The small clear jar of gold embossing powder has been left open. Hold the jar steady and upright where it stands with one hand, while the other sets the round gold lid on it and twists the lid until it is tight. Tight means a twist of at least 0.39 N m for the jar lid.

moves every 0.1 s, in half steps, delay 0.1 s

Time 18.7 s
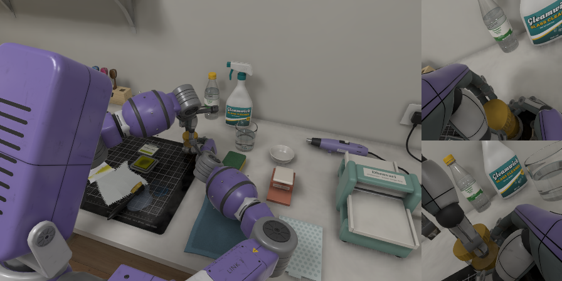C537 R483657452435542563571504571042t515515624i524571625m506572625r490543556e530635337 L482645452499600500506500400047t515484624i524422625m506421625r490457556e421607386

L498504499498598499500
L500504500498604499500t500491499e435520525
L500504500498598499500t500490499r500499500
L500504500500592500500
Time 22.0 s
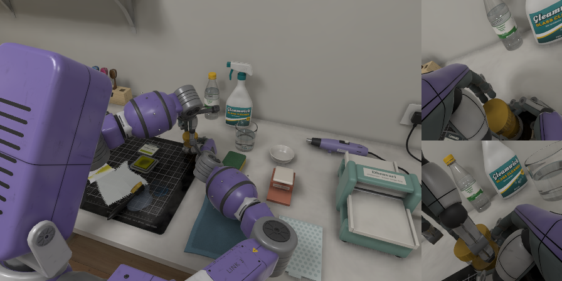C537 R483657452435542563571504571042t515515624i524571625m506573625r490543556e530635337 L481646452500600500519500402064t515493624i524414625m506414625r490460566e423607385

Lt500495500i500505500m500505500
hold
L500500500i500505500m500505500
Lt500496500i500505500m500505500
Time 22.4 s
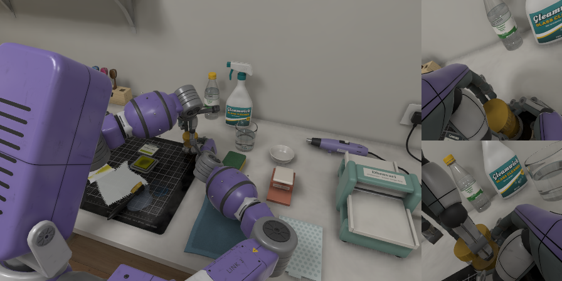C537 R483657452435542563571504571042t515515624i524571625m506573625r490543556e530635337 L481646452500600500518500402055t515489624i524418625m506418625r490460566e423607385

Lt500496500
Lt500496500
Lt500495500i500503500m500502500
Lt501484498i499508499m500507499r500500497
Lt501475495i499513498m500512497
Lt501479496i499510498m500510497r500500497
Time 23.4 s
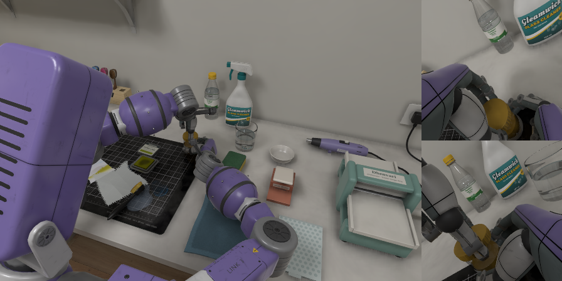C537 R483657452435542563571505571042t515515624i524571625m506573625r490543556e530635337 L482646452499600500498500400046t516484624i524423625m506423625r490460561e416606389

L501502498500606500500t498495500i500503500m500503500r500499498
L500500500500600500500
L500500500499590497500t499493500i500504500r500499500
L500502500499574497500t499493499m500504499
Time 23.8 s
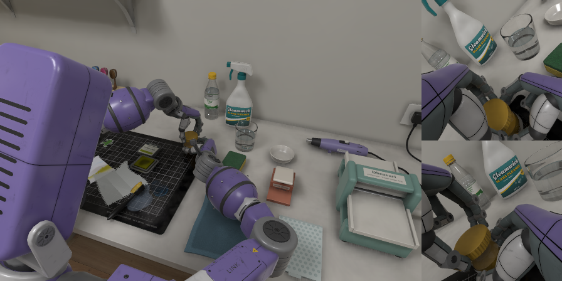C537 R483657452435542563571504571042t515515624i524571625m506572625r490543556e530635337 L482646452499600500429499429048t516485625i524423626m506422626r490459558e403611395

L500502500500552500500t499495499m500503499
L500502500500530500500t499496499i500503499r500500501
L500500500500512500500i500502500m500502500r500500502
Lt499493500i500503500m500503500
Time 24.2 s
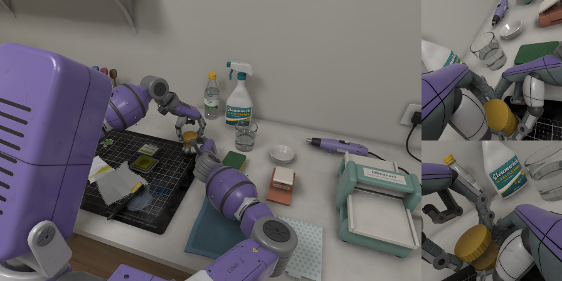C537 R483657452435542563571504571042t515515624i524571625m506572625r490543556e530635337 L482646452500600500407500464048t516486624i524423625m506423625r490459559e409612393

Lt499491499i499504500m500504499r499500500
Lt499493499r500500499
Lt500498500i500501500m500501500
Lt500501500i500499500m500499500r501500500
Lt500502500i500498500m500498500
Lt500502500i500498500m500498500
Lt500503500i500497500m500497500
Lt500505500i500494500m500494500r500500501
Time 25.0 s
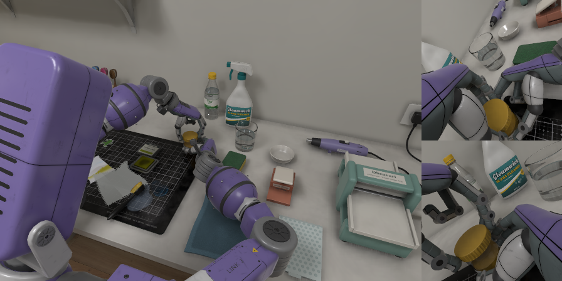C537 R483657452435542563571505571042t515515624i524571625m506573625r490543556e530635337 L481646452500600500406500465052t516488624i524421626m506420625r491459560e409612393

Li500493500m500494500r499501503
Lt499503500r499501505
hold
L502500501500496500500r500500503
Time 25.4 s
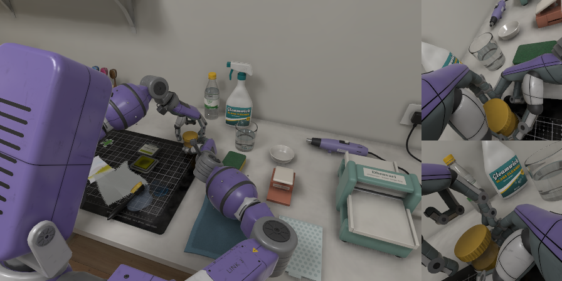C537 R483657452435542563571505571042t515515624i524571625m506573625r490543556e530635337 L481646452500600500406500465063t515492624i524414626m506414625r490460563e409612393

L502500501500468500500e469502510
L500500500500438500500r500500501
L498502499500424500500
L500500500500416500500
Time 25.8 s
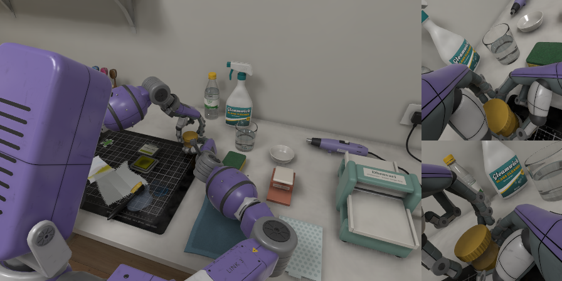C537 R483657452435542563571504571042t515515624i524571625m506573625r490543556e530635337 L481646452499600500421499438064t515492624i524414626m506414625r490460566e404612395

L500500500500416500500e517476492
L503500499500416500500
L502498501500428500500
L500498500501444498500
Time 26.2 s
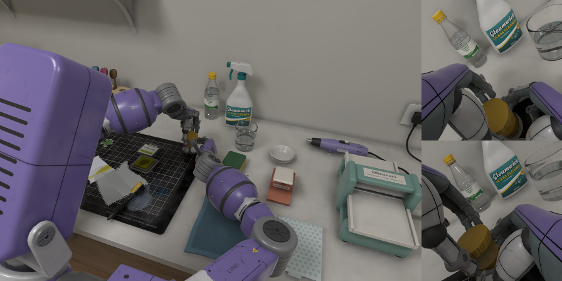C537 R483657452435542563571505571042t515515624i524571625m506573625r490543556e530635337 L482646452500600499472499404064t515492624i524414626m506414625r490460566e407608393

L500500500500468500500
L500500500500488500500
hold
Lt500499500m500502500
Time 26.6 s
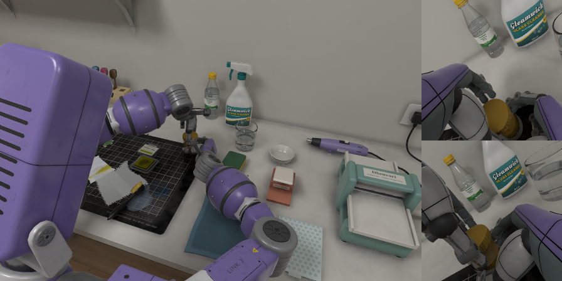C537 R483657452435542563571505571042t515515624i524571625m506573625r490543556e530635337 L482646452500600500492500400064t515492624i524414626m506414625r490460566e413607391

Lt500495500i500506500m500505500
Li500509500
Li500504500m500505500
Lt500496500i500504500m501505500
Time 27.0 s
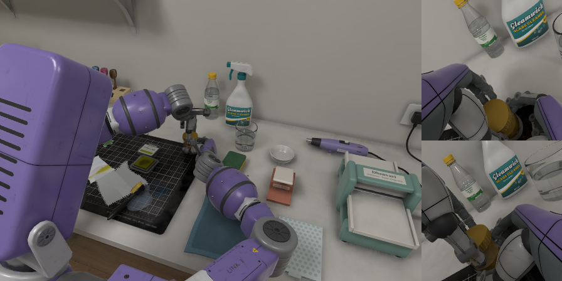C537 R483657452435542563571505571042t515515624i524571625m506573625r490543556e530635337 L482646452500600500492500400054t515488625i524420626m506419625r490460566e413607391

Rt503533492i498483495m500485495 Lt500496500
Lt500496500m500502500
Lt501492499i500504499m500504499
Lt501482497i499509498m499509497r500500497
Lt502477496i499511498m500511497
L500500500500502500500t501482497i499509499m500509498r500500497
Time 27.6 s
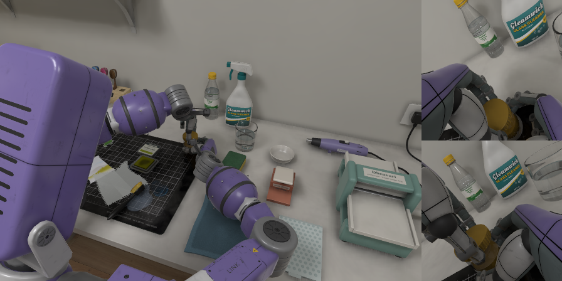C537 R483657452435542563571505571042t515515624i523571625m506572625r490543556e530635337 L482646452500600500492500400047t515485624i524423625m506423625r490460565e413607391

L500500500500530500500t501484498r500500497
L500502500500564500500t501487498i499507499m500507499
L500502500500580500500t500490499i499506499m500506499r500500497e444510521
L500500500500582500500t500492499i500505499m500504499r500499497
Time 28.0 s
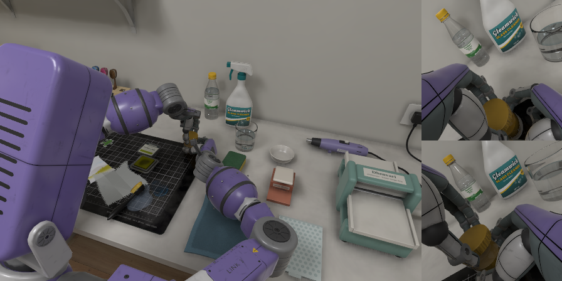C537 R483657452435542563571504571042t515515624i523571625m506572625r490543556e530635337 L481646452500600500462500408047t516485624i524423625m506423625r490460561e408608393

L500500500500584500500t499494500i500504500
L500502500500584500500m500503500r500499498
L500502500500572500500r500499499
L500500500500554500500t499494499i500503500r500499500
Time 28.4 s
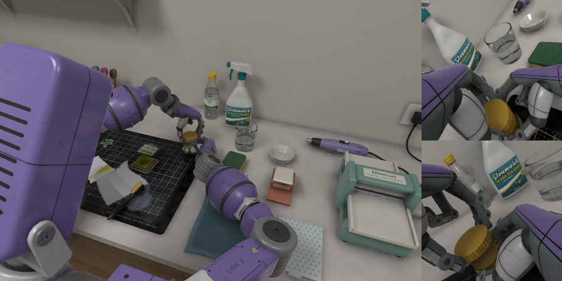C537 R483657452435542563571504571042t515515624i523570625m506572625r490543556e530635337 L482646452500600500419500442048t515486625i524423625m506423625r490459558e403611395

L500502500500532500500
Lt499495499r500500501
L500500500r500501502
hold
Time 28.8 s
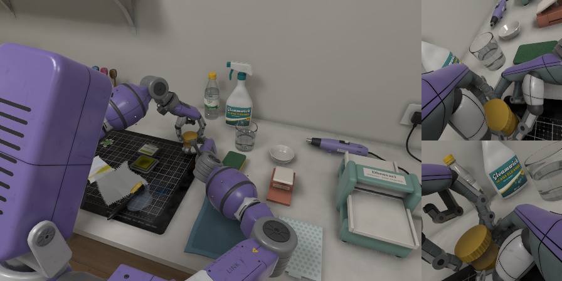C537 R483657452435542563571504571042t515515624i523570625m506572625r490543556e530635337 L482646452500600500406500465048t515486624i524423626m506423626r490458558e409611393

Lt500495500i500502500m500502500
Lt500498500i500501500m500501500r500500499
Lt500501500i500499500m500499500r500499499
Lt500501500i500499500m500499500
Lt500502500i500498500m500498500
Lt500502500i500497500m500497500
Lt500505500i500495500m500495500
Lt500505500i500493500m500493500r500501503
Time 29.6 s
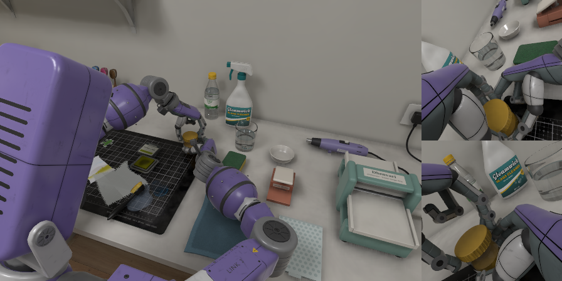C537 R483657452435542563571505571042t515515624i523570625m506572625r490543556e530635337 L482646452500600500406500465052t515488624i524421626m506421626r490458559e409611393

Lt500503500r500501505
Lr500501505
Lr500501504
L500500500500474500500r500501503
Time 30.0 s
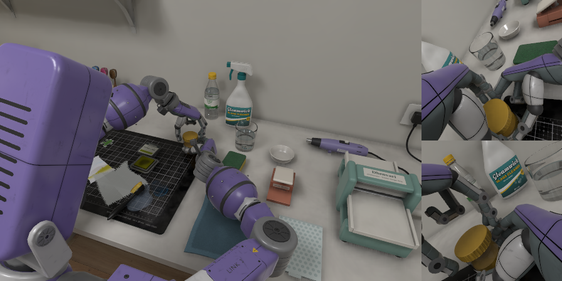C537 R483657452435542563571505571042t515515624i523570625m506572625r490543556e530635337 L482646452500600500406500465063t515492624i524414626m506414626r490459563e409611393

L500500500500440500500
L498502499500420500500e466488511
L500500500500408500500
L500500500500402500500
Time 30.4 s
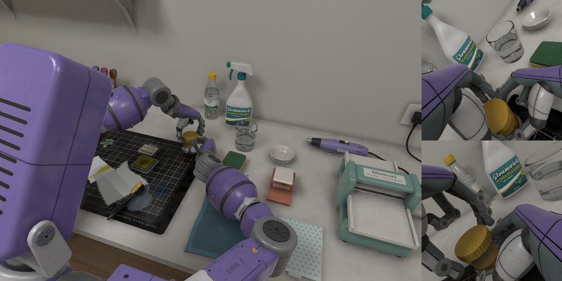C537 R483657452435542563571504571042t515515624i523570625m506572625r490543556e530635337 L481646452499600500426499433064t515492624i524414626m506414626r490460566e403611395

L503500499500400500500
L502500501500406500500
L502498501500428500500
L501498498500452500500
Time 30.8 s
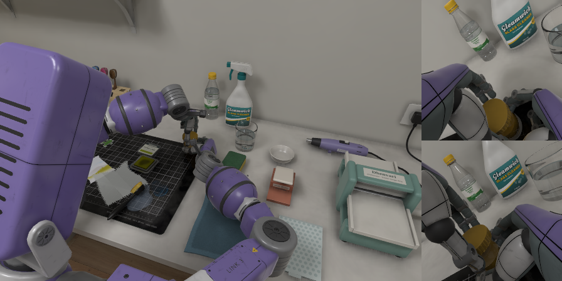C537 R483657452435542563571505571042t515515624i523570625m506572625r490543556e530635337 L482646452500600499481499402064t515492624i524414626m506414626r490460566e413607391

L499500497500478500500
hold
hold
Lt500495500i500503500m500505500
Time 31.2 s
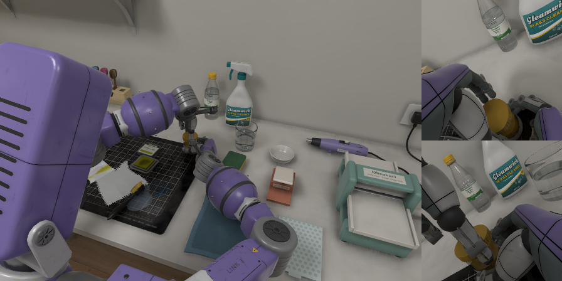C537 R483657452435542563571505571042t515515624i523570625m506572625r490543556e530635337 L481646452500600500512499401064t515492624i524414626m506414626r490460566e420606387

Li500504500
Lt500495500m500505500
Lt500496500i500504500m500506500
Lt500496500i500505500m500506500
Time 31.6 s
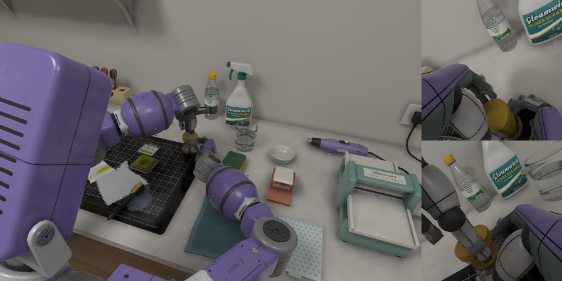C537 R483657452435542563571505571042t515515624i523570625m506572625r490543556e530634337 L482646452500600499511499401054t515488624i524417626m506419626r490460566e420607387

Lt500496500m500506500
Lt500501500i500505500m500501500
Li500506500m500500499
Lt500497500i499502500m500503499
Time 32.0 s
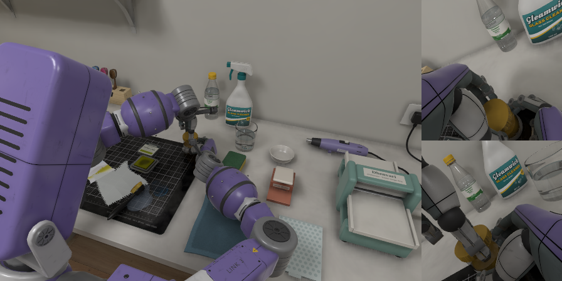C537 R483657452435542563571504571042t515515624i523570625m506572625r490543556e530634337 L482646452500600499511499401050t515487625i524422626m506422626r490460566e420607387

Lt501483498i499506499m500509498r500500498
Lt502471494i498512497m500514496r500500497
Lt502467492i499516497m500516495
L500500500500512500500t502469492m500517495r500500497
L500502500500540500500t502468492i498517497m500518495r500500497e453496527
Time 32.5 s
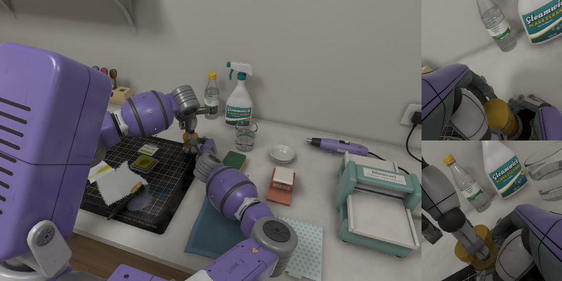C537 R483657452435542563571505571042t515515624i523570625m506572625r490543556e530634337 L482646452500600499511499401046t515484624i524423625m506424625r490460563e420607387

L499504502500564500500
L499504502500572500500r500499497
L500506500500570500500
L500506500500566500500
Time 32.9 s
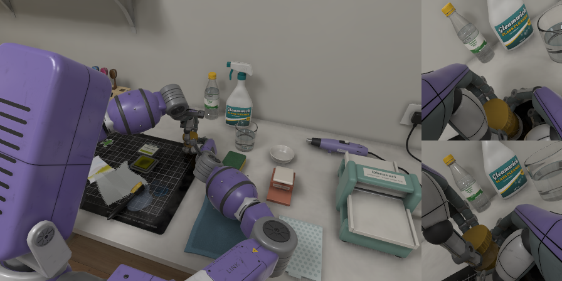C537 R483657452435542563571504570042t515515624i523570625m506572625r490543556e530635337 L482646452499600500471500404045t515484624i524424625m506424625r490460560e408607393

L500508500498560499500t501468491r500499497
L500508500498552499500
L501510498498546499500t495468491m500515495
Rm500487497 L503510499500540500500t492468491r500499499
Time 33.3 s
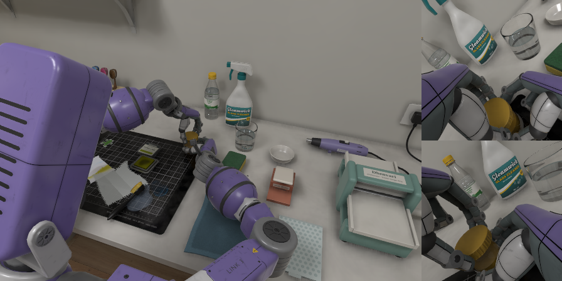C537 R483657452435542563571504570042t516514625i523570625m506572624r490543556e530635337 L481646452499600500432500426044t522484624i523423626m505425625r490458557e402611395

L503510499500528500500
R497500501 L503508497500516500500t489469491i500517496
Rt500534491
Lt488469491
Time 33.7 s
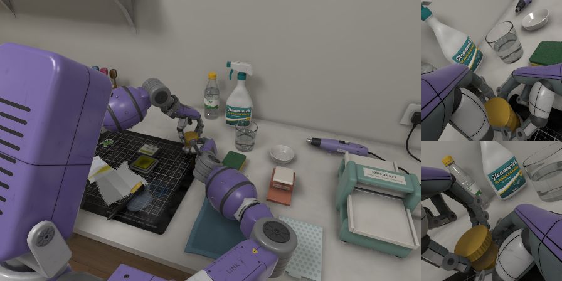C537 R483657452436542564572504569042t516514625i523569625m506571624r490543556e530635337 L481646452500600501419500441044t523483624i522423626m504426625r490457556e403612395

hold
L501508498t486469491i500517497m502515496
L501508498498510499500
L501508498498516499500
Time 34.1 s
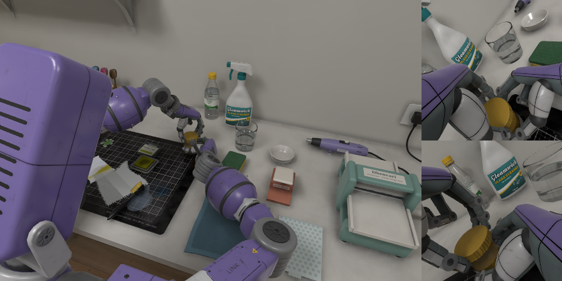C537 R483657452436542564572504569042t516514625i523569625m506571624r490543556e530635337 L482646452500600501419500441044t522484624i523423625m504426625r490457556e403612395

L501508498500520500500t486469491
L501508498500520500500
hold
Rt499534491i499485496 Lt485468491i499516497
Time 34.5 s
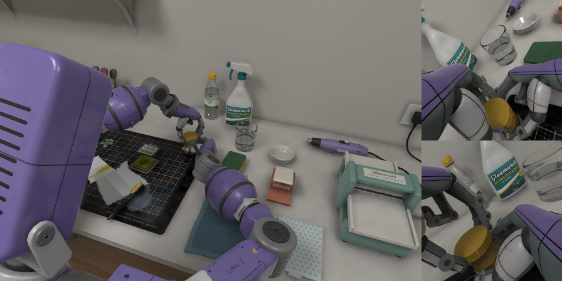C537 R483657452436542564572504569042t516514625i523569625m506571624r490543556e530635337 L481646452500600500414501450044t520484624i524423625m505425625r490457556e404612395

hold
hold
L501504498499506502500t495481497i500510499m501510498
L501500498t499496500i500501500m500502500
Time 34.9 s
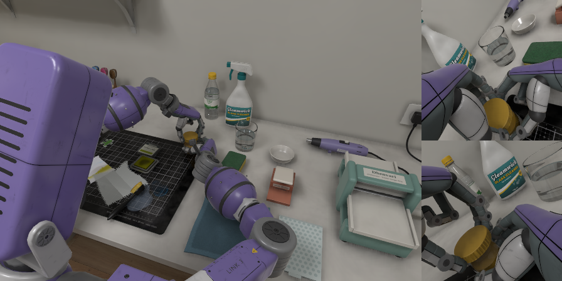C537 R483657452436542564572504569042t516514625i523569625m506571624r490543556e529635337 L482646452500600500413500451045t519484624i524424625m505425625r490457556e404612395

L501498498t501500500i500499500m500499500
Rt498534491 L501500498t498501500i500498500m500498500
Lt497501500i500498500m501497500
Lt498502500i500497500m500497500
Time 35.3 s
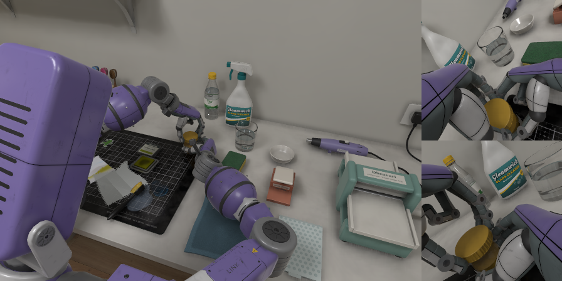C537 R483657452435542563571504570042t515514625i524570625m506572625r490543556e530635337 L482646452499600500412500452048t522486625i524422626m504424626r490457556e405612394

Lt497506500i500493500m501492500r500501503
Lt495508500i500493500m501491500r500502506
Lt495505500r500503507
R502502501498500499500 Lt497501500r500501506
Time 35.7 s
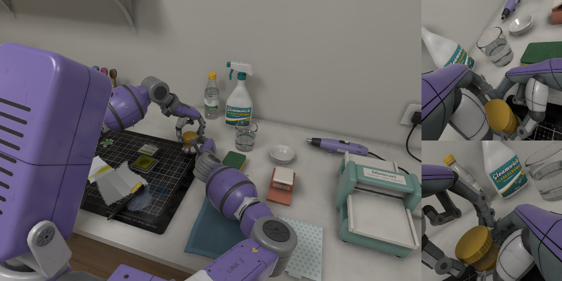C537 R483657452434542563571505571042t514514624i524570625m506572625r490543556e530634337 L482646452500600500412500453060t519492625i524416626m505417626r490458559e405612394

Lm501500500r500500504
Rt501526495i498488497m500489497 L500500500t499502500i500496500m501497500r500500503
Rt500509499i499496499m500496499 L500496500t499504500i500495500m501496500
Rt500499500i500501500m500501500 L500490500
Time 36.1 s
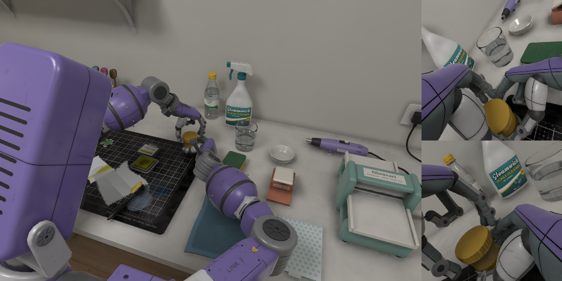C537 R483657452435543562571505571042t514514624i524570625m507572625r490543556e530634337 L482646452500600500412500453065t516493625i524413626m506413626r490460565e405612394

Rt500499500i500501500 L500480500
Rt500499500i500502500m500502500 L497470501e502474496
Rt499498500i500502500m500502500 L495460502505500498500e484474501
Rt499496500i500507500m500506500r500499502 L490458502511500494500e467486509
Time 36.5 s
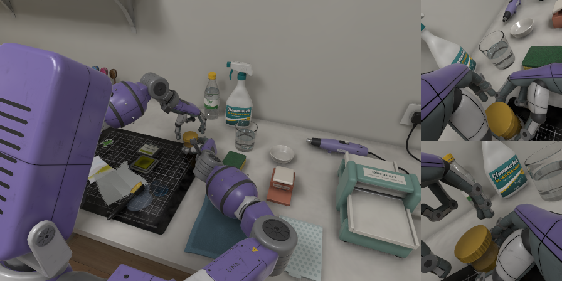C537 R483657452435543562571505571046t515512625i524572625m507574625r490543556e530634337 L481642452500600500412500453072t515497625i524409626m507410626r490460566e406609394

Rt500493500i500512500m500510500r500499505 L488460503513500491500
Rt501490500i500516500m500514500r500499505 L485460504516500490500
Rt501494500m500511500r500499506 L481470502516500490500
Rr500499505 L480470506516500490500
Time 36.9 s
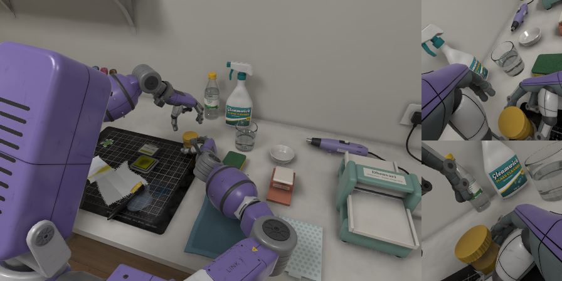C537 R483657452435543562571505571064t514505625i524584626m507584625r490542560e530634337 L479633453505599510412509453073t515497625i524409626m507410626r490460566e397607396

R505494494r500499504 L477472507516500490500
R516488485r500499503 L474474508518500490500
R528478473 L469480510518500490500
R536468464r500500501 L468484512516500490500
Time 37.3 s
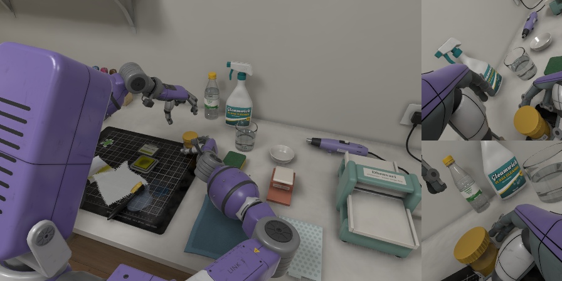C537 R484656450435543563571505571073t515502625i524590625m507590625r490540565e531633336 L474626455513596523413522455073t515497625i524409626m507410626r490460566e386608397

R541458459 L466486511516500490500
R540452461 L466490513516500490500
R536450464 L467494514512500492500e455506497
R531450470 L473498512510500493500
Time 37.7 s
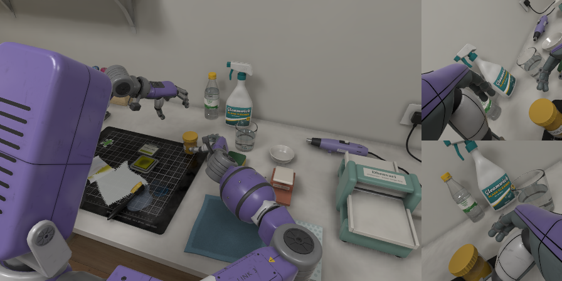C537 R493648442435543563571505570073t515502625i524590625m507590625r490540566e539627327 L467623458520591535416534459073t515497625i524409626m507410626r490460566e375610398

R523462478 L481498507506500496500
R515474487 L488500503505500498500
R506488496e503486493 L495500502
Re501490498
